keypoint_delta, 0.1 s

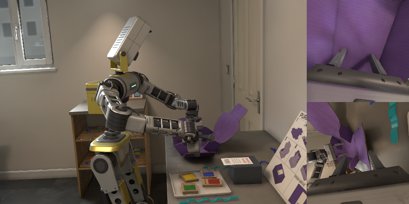R 170 480 1439, 24 62 75, 0 77 -63, 60. L 186 549 1716, 0 98 -21, -100 0 0, 70. Base. Camera 565, -1 18 98, 100 6 0

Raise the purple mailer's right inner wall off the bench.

R511471519487510498486501501 L500514500502500500502499500 B500500500
